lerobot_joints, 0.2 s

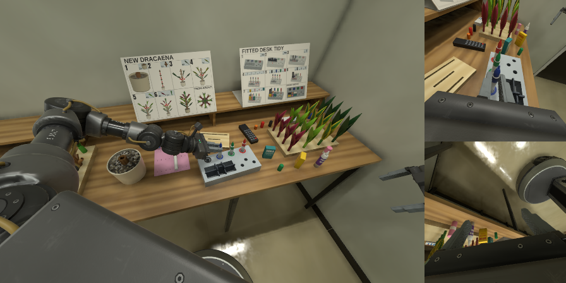R joints 96 54 -109 67 -72 33 16, 560 -452 133, 0 42 -91, -100 0 0, 110. L joints 75 56 -111 118 3 -18 -106, 542 167 115, 57 -68 -47, -76 -65 0, 15. Torso joints 673. Base. Head 22 47. Camera 124 30 629, 63 25 -73, 37 -93 0
{"right_j1.pos": 96.4, "right_j2.pos": 53.6, "right_j3.pos": -108.6, "right_j4.pos": 66.8, "right_j5.pos": -72.4, "right_j6.pos": 33.0, "right_j7.pos": 16.0, "right_grip.pos": 100, "left_j1.pos": 75.4, "left_j2.pos": 55.8, "left_j3.pos": -110.8, "left_j4.pos": 118.1, "left_j5.pos": 2.6, "left_j6.pos": -17.5, "left_j7.pos": -106.5, "left_grip.pos": 14, "t1.pos": 673.0, "forward.pos": 0.0, "left.pos": 0.0, "turn_left.pos": 0.0, "pan.pos": 21.9, "tilt.pos": 47.1}

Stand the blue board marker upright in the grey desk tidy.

{"right_j1.pos": 96.4, "right_j2.pos": 53.6, "right_j3.pos": -108.6, "right_j4.pos": 66.8, "right_j5.pos": -72.4, "right_j6.pos": 33.0, "right_j7.pos": 16.0, "right_grip.pos": 100, "left_j1.pos": 74.7, "left_j2.pos": 55.6, "left_j3.pos": -110.8, "left_j4.pos": 117.5, "left_j5.pos": 3.2, "left_j6.pos": -17.3, "left_j7.pos": -107.0, "left_grip.pos": 0, "t1.pos": 673.0, "forward.pos": 0.1, "left.pos": 0.0, "turn_left.pos": 0.0, "pan.pos": 21.8, "tilt.pos": 47.0}
